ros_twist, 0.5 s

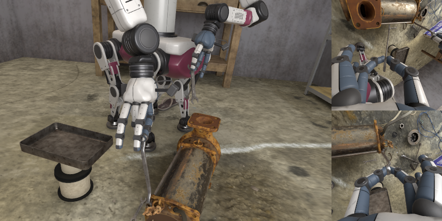R 501 -501 374, 25 -13 -96, 35 -91 22, 0, tips 0 -4 141, 23 78 145, 0 6 146, -23 78 145. L 364 -126 475, 2 -49 -87, 31 -82 47, 0, tips 0 6 143, 23 -78 145, 0 -10 146, -23 -77 145. Camera 851 -818 660, -61 68 -41, 72 69 7

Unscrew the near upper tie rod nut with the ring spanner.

right_twist: {linear: {x: -0.091, y: -0.041, z: -0.037}, angular: {x: 0.21, y: -0.51, z: -0.01}}
right_gripper: {position: 0.000}
right_thumb: {thumb_x: 0.000, thumb_y: 0.000, thumb_z: 0.000}
right_index: {index_x: 0.000, index_y: 0.000, index_z: 0.000}
right_middle: {middle_x: 0.000, middle_y: 0.000, middle_z: 0.000}
right_ring: {ring_x: 0.000, ring_y: 0.000, ring_z: 0.000}
left_twist: {linear: {x: 0.000, y: 0.000, z: 0.000}, angular: {x: 0.00, y: 0.00, z: 0.00}}
left_gripper: {position: 0.000}
left_thumb: {thumb_x: 0.000, thumb_y: 0.000, thumb_z: 0.000}
left_index: {index_x: 0.000, index_y: 0.000, index_z: 0.000}
left_middle: {middle_x: 0.000, middle_y: 0.000, middle_z: 0.000}
left_ring: {ring_x: 0.000, ring_y: 0.000, ring_z: 0.000}
